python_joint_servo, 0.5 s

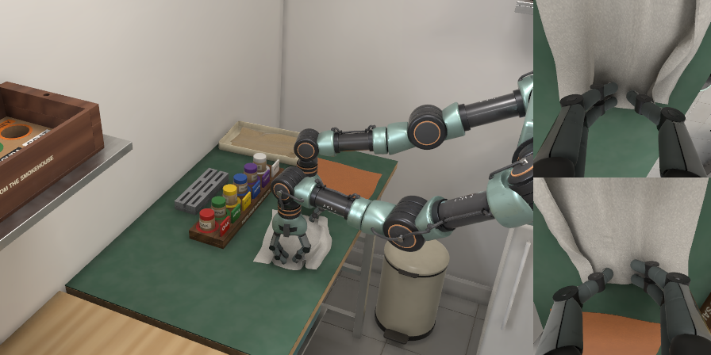R joints 59 -13 19 -5 -80 2, 645 -88 18, -3 3 -100, 98 18 -2, 24, tips 0 -21 145, 12 20 146, -12 20 147. L joints 43 -13 49 -7 -93 19, 612 101 19, -3 -5 -100, -98 -18 4, 11, tips 0 15 145, 12 -14 146, -12 -14 147. Torso joints 753. Base. Camera 136 1326 1106, 34 -77 -54, -91 -42 2
right.servo_j([1.022, -0.231, 0.339, -0.089, -1.390, 0.033])
right.gripper.move(0.024)
right.move_thumb(0.000, -0.021, 0.145)
right.move_index(0.012, 0.020, 0.146)
right.move_middle(-0.012, 0.020, 0.147)
left.servo_j([0.743, -0.231, 0.851, -0.120, -1.628, 0.337])
left.gripper.move(0.011)
left.move_thumb(0.000, 0.015, 0.145)
left.move_index(0.012, -0.014, 0.146)
left.move_middle(-0.012, -0.014, 0.147)
torso.move(0.753)
base.move(0.000, 0.000, 0.000)

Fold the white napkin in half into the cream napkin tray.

right.servo_j([1.035, -0.229, 0.309, -0.086, -1.373, 0.034])
left.servo_j([0.748, -0.231, 0.837, -0.120, -1.619, 0.339])
left.gripper.move(0.012)
left.move_index(0.012, -0.014, 0.147)
